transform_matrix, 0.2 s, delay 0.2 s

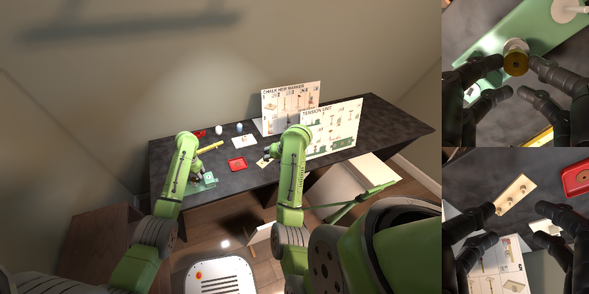R 506 -318 181, 38 -10 -92, 27 96 0, 39, tips 18 -28 147, 18 28 147, -18 28 146, -18 -27 146. L 513 61 83, 0 0 -100, 49 87 0, 22, tips 18 19 147, 18 -19 147, -18 -10 144, -18 10 144. Base. Head -8 50. Camera 111 -12 774, 64 -9 -77, -14 -99 0
right matrix: -0.886 0.266 0.380 0.506 0.246 0.964 -0.103 -0.318 -0.394 0.002 -0.919 0.181; gripper: 0.039; thumb: 0.018 -0.028 0.147; index: 0.018 0.028 0.147; middle: -0.018 0.028 0.146; ring: -0.018 -0.027 0.146
left matrix: -0.873 0.488 0.001 0.513 0.488 0.873 0.002 0.061 0.001 0.002 -1.000 0.083; gripper: 0.022; thumb: 0.018 0.019 0.147; index: 0.018 -0.019 0.147; middle: -0.018 -0.010 0.144; ring: -0.018 0.010 0.144
base: 0.000 0.000 0.000
head: -0.140 0.872

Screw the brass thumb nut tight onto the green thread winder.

right matrix: -0.886 0.266 0.381 0.505 0.246 0.964 -0.103 -0.318 -0.394 0.002 -0.919 0.181; thumb: 0.018 -0.027 0.147; index: 0.018 0.027 0.147; middle: -0.018 0.027 0.146
left matrix: -0.127 0.992 0.002 0.499 0.992 0.127 0.001 0.053 0.001 0.002 -1.000 0.082; gripper: 0.007; thumb: 0.018 0.011 0.144; index: 0.017 -0.010 0.144; middle: -0.018 -0.011 0.144; ring: -0.018 0.011 0.144
